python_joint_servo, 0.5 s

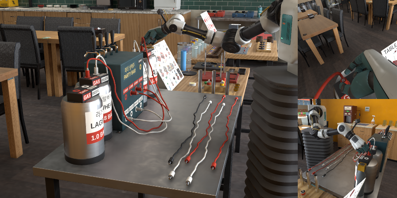R joints 31 54 70 33 -51 75, 570 -675 300, 69 20 -70, 29 -96 2, 10, tips 15 29 124, 15 65 125, 6 44 73, -10 41 63, -22 40 57. Torso joints 360. Base. Camera 725 1387 630, -9 -95 -30, -100 9 0
arm.servo_j([0.538, 0.945, 1.223, 0.582, -0.890, 1.311])
arm.gripper.move(0.010)
arm.move_thumb(0.015, 0.029, 0.124)
arm.move_index(0.015, 0.065, 0.125)
arm.move_middle(0.006, 0.044, 0.073)
arm.move_ring(-0.010, 0.041, 0.063)
arm.move_little(-0.022, 0.040, 0.057)
torso.move(0.360)
base.move(0.000, 0.000, 0.000)

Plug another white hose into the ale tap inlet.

arm.servo_j([0.305, 1.158, 1.416, 0.731, -0.902, 1.402])
arm.gripper.move(0.011)
arm.move_thumb(0.015, 0.028, 0.124)
arm.move_middle(0.006, 0.044, 0.074)
arm.move_ring(-0.010, 0.040, 0.066)
arm.move_little(-0.021, 0.040, 0.059)
